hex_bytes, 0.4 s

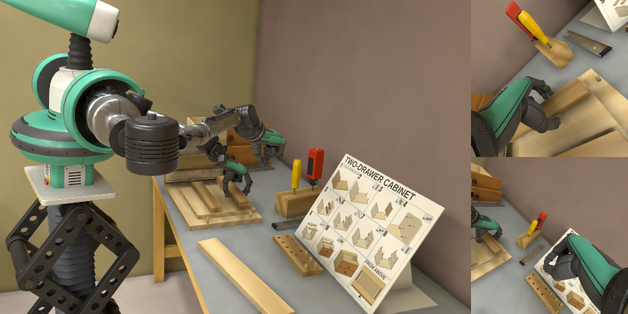R 101 379 1186, 7 95 30, 71 -26 65, 0, tips 14 40 124, 17 51 125, 6 44 68, -10 41 61, -21 41 55. L 33 585 1458, 1 100 8, -94 4 -35, 50, tips 15 -14 124, 24 -79 125, 6 -79 125, -10 -40 63, -22 -40 56. Base. Camera 646, 2 30 95, 100 -5 0

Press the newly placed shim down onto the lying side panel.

800800800800800800FFF8008008008008008008008008008008008008008008007EE7F16AB8008008007AC80080080080080080080080080080180480F7FF7FE822800800800
